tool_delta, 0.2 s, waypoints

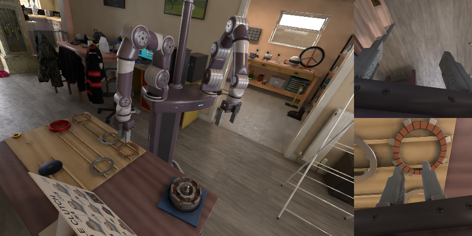R -195 571 682, 2 100 -2, 89 -3 -45, 30. L 324 427 739, 0 100 0, 89 0 46, 94. Base. Camera 665, 8 51 86, 99 -15 0

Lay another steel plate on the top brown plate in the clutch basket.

R507467506499499494500 L499500500500500500500 B500500500
